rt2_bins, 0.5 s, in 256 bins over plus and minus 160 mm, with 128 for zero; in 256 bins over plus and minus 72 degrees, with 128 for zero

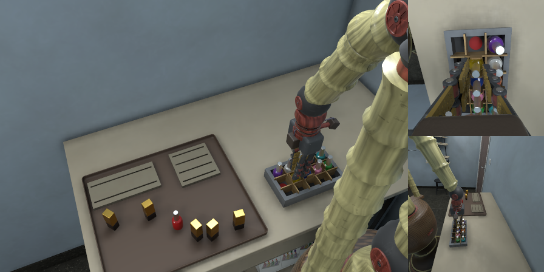R 416 92 91, -1 -1 -100, 93 36 -2, 22. Base. Camera -234 344 1011, 65 2 -76, -1 -100 -3

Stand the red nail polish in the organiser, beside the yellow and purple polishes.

0 122 146 154 128 128 128 201 128 128 128
